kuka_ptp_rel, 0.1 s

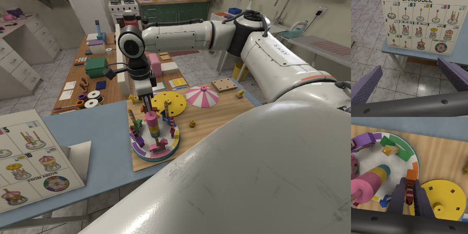R joints 96 38 -94 100 95 -89 -9, 465 -161 123, 0 0 -100, 94 -33 0, 17. L joints 125 117 -53 137 117 -109 25, 234 420 351, 65 0 -76, 0 -100 0, 128. Torso joints 396. Base. Head -37 52. Camera 130 -46 498, 49 -38 -78, -61 -80 0

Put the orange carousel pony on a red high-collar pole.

R: GRIP(31.3)
